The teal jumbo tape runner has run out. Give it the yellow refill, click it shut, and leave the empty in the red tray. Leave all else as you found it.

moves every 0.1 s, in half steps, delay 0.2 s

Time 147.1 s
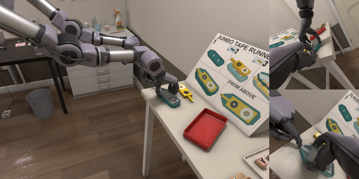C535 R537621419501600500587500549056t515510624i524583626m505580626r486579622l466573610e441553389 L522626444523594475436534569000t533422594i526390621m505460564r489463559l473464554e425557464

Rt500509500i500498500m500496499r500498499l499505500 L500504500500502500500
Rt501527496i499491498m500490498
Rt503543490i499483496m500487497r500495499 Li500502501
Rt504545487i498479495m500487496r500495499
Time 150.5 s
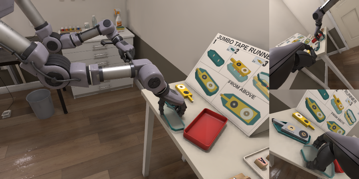C535 R537622385500600500596500527051t515512624i523579625m505578625r486578621l467572610e434565372 L492607469523594475436534569000t533422594i526390622m505460564r489463559l473464554e391577476

hold
hold
Rt503534492i499483497m500488498r500496500
Rt501512499i500494499m500496499r500499500
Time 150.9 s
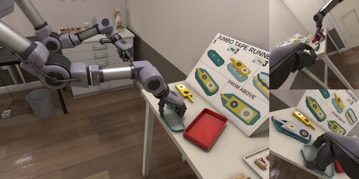C535 R537623385500600500596500527051t515512624i523579625m505578625r486578621l467572610e434565372 L490606470523594475436534569000t533422594i526390622m505460564r489463559l473464554e390577477

R500502500t500499500i500501500m500500499r500501500
Rm500501500l500501500
Ri500501500r500501500l500502500
Rt500501500m500501500r500501500
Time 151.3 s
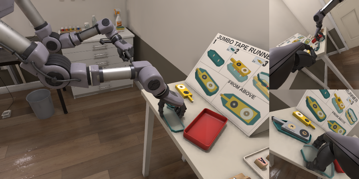C535 R537624385500600500596500527055t515510624i524580625m505580625r486579622l467572610e434565372 L491606470523594475436534569000t533422594i526390622m505460564r489463559l473464554e390577477

Rt500498500i500503500m500503500r500503500l499504500
Rt500494500i501507500m500507500r499506500l498508500
Rt500493500i501509500m500509500r499509500l497514500
Rt500493500i501510500m500510500r499511500l497514499
Rm500507500l498509498
